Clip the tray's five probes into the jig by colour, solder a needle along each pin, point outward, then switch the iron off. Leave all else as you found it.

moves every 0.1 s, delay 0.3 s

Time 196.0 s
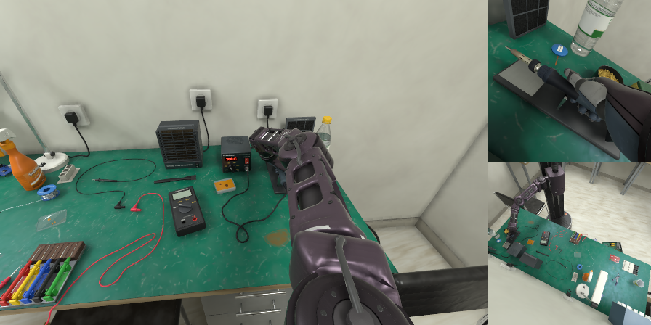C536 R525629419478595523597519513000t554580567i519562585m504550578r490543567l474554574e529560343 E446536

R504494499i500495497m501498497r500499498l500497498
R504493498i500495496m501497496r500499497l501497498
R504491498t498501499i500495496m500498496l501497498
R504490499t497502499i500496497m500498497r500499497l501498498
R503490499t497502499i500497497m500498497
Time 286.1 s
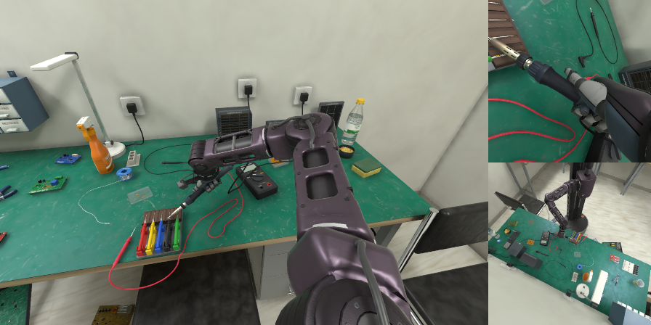C536 R474622377533593486457528586000t555581566i518529553m505530548r490530542l476536555e530550343 E446536

hold
hold
hold
hold
hold
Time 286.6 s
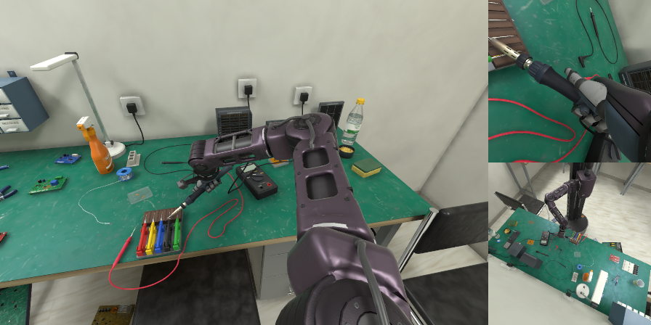C536 R474622377533593486457528586000t555581566i518529553m505530548r490530542l476536555e530550343 E446536

hold
hold
hold
hold
hold
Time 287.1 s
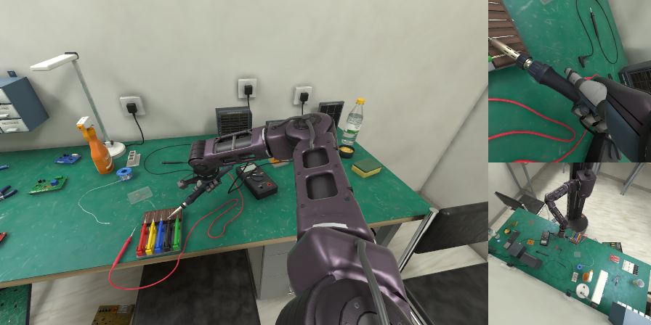C536 R474622377533593486457528586000t555581566i518529553m505530548r490530542l476536555e530550343 E446536

hold
hold
hold
hold
hold
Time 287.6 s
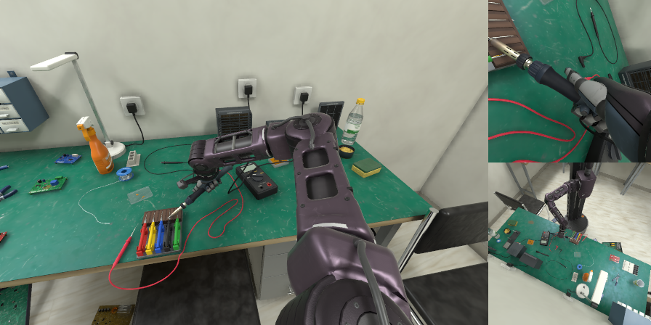C536 R474622377533593486457528586000t555581566i518529553m505530548r490530542l476536555e530550343 E446536

R500492499e499495500
R497484499e498493500
R486483499e488491501
R472488498
R459493498
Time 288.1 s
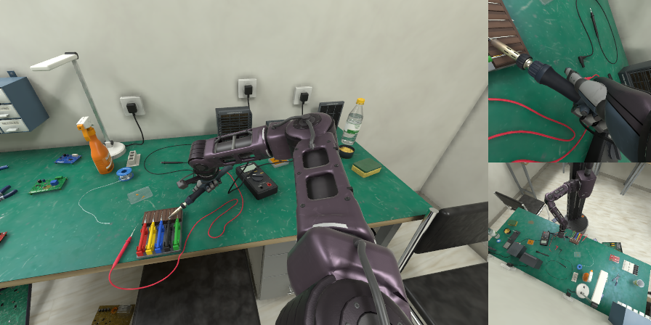C536 R474620377534593486457529586000t554581566i518529553m505530548r490530542l476536555e530549343 E446536

R450497497
R447499497
R446499497
R447499497
R448499497e447505486
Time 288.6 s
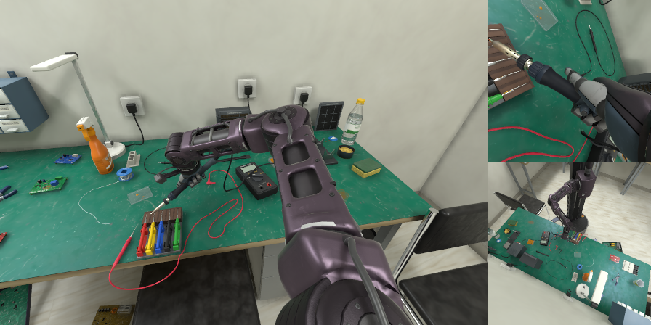C536 R460616377534593486458529586000t554581566i518529553m505530548r490530542l476536555e516547343 E446536

R454503497
R463508498
R476517499
R485523499
R492522499
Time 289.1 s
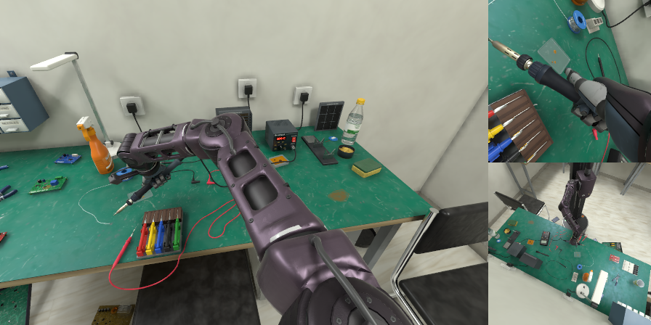C536 R433617376534593486458529586000t554581566i518529553m505530548r490530542l476536555e489549338 E446536

R496516499
R499507501
R501502504
R501500505
R501499505
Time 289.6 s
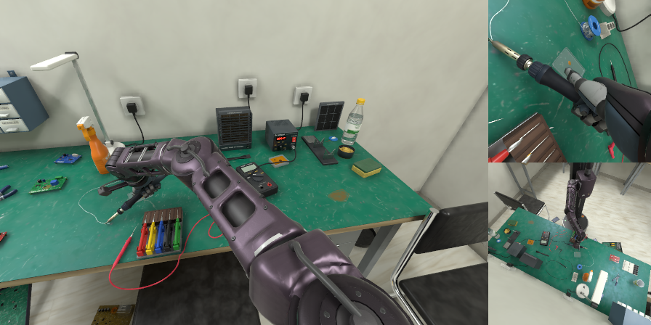C536 R425627376534593486458529586000t554581566i518529553m505530548r490530542l476536555e479559333 E446536

R500499503
R500499502
hold
R501499500
R501499500
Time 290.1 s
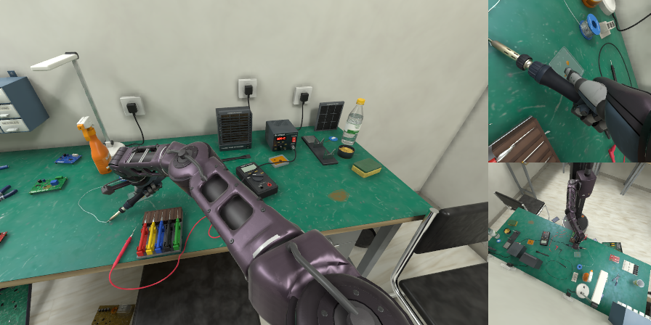C536 R425627378534593486457529586000t555581566i518529553m505530548r490530542l476536555e477560332 E446536

R500498500
R500489499
R501479499
R507472499
R514473498
